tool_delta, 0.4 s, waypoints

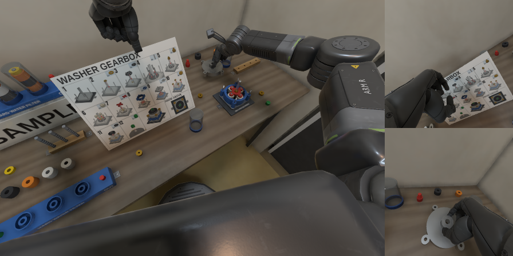R 107 477 645, -31 95 4, 13 0 99, 13, tips 14 29 124, 15 69 125, 6 45 63, -10 42 56, -22 42 51. L -150 224 361, 1 100 0, 60 0 -80, 6, tips 17 -32 106, 18 -62 108, 6 -44 75, -10 -40 66, -22 -39 59. Base. Head -12 59. Camera 567, 0 87 49, 100 -1 0

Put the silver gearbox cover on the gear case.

R459423404512500465487t507541479i508455476m500500500r500500500l500500500 L501501500500500500499t500500500i500500500m500500500r500500500l501500500 B500500500
